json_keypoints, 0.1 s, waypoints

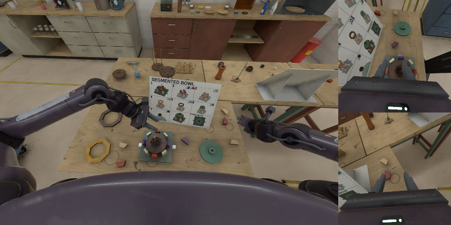R 440 -422 155, 65 -23 -73, -42 -90 -9, 51. L 389 67 205, -6 -63 -78, -100 7 3, 42. Base. Head 0 56. Camera 126 -1 704, 56 0 -83, 0 -100 0
{"right": {"points": [362.2, -393.7, 242.2, 454.8, -389.6, 158.1, 424.8, -453.5, 151.8]}, "left": {"points": [396.6, 142.1, 297.8, 358.2, 69.2, 205.4, 419.5, 64.7, 203.8]}, "base": [0.0, 0.0, 0.000], "head": [0.000, 0.977]}

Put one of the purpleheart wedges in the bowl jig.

{"right": {"points": [383.7, -379.0, 196.5, 481.7, -379.5, 118.7, 453.2, -444.2, 115.5]}, "left": {"points": [405.9, 96.0, 269.0, 357.3, 30.8, 175.6, 417.2, 16.8, 174.4]}, "base": [0.4, -0.4, 0.000], "head": [-0.002, 0.977]}
